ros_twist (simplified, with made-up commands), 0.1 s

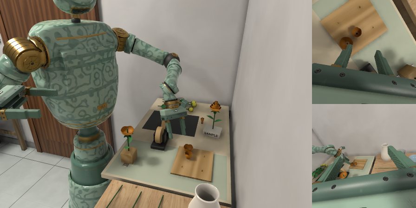R 345 -343 399, 77 64 -7, 64 -77 -5, 110. L 506 108 112, 36 -22 -91, -50 -87 1, 56. Base. Camera 879 -581 626, -52 74 -42, 82 58 -1

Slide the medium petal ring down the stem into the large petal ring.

right_twist: {linear: {x: 0.000, y: 0.000, z: 0.000}, angular: {x: 0.00, y: 0.00, z: 0.00}}
right_gripper: {position: 0.110}
left_twist: {linear: {x: 0.099, y: 0.093, z: -0.081}, angular: {x: 0.08, y: -0.03, z: 0.32}}
left_gripper: {position: 0.056}
cmd_vel: {linear: {x: 0.000, y: 0.000}, angular: {z: 0.00}}
